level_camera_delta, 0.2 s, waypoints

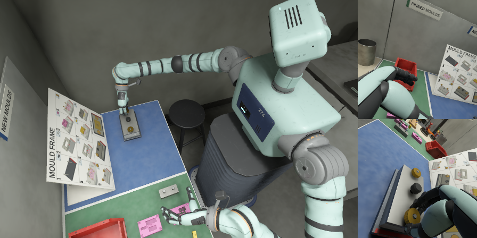R -241 819 642, 0 100 1, -10 1 -100, 21, tips 11 22 104, 20 56 105, 5 56 105. L 21 653 160, -49 44 75, 79 -15 60, 81, tips 13 10 103, 18 -89 104, 3 -89 105. Base. Camera 1682, 4 81 59, 100 -4 0

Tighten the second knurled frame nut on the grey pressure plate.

R501500499499556501485t505512497i499494499m500496499 L500500499500500500500 B500500500
